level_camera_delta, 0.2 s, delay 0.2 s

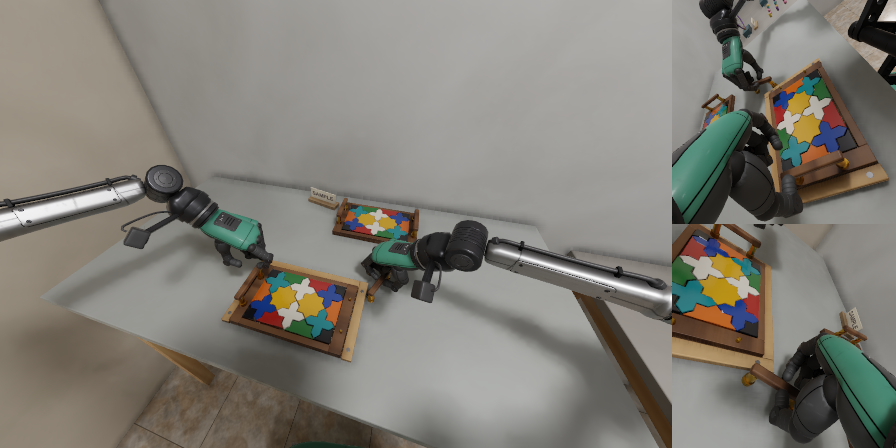R 95 440 302, -6 100 5, -77 -8 63, 4, tips 18 33 106, 18 59 108, 6 44 74, -10 40 66, -22 39 59. L -190 388 306, 3 100 1, -99 3 12, 20, tips 17 -22 107, 17 -70 108, 7 -43 71, -10 -41 62, -21 -39 57. Base. Head 6 33. Camera 468, -1 66 75, 100 1 0

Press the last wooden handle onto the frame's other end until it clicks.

R500496500500500500496t501506497i501494497m500500497r500500498l501500498 L514466535499458503508t498505500i499494499m500499503r500500502l501500502 B500500500 E500500
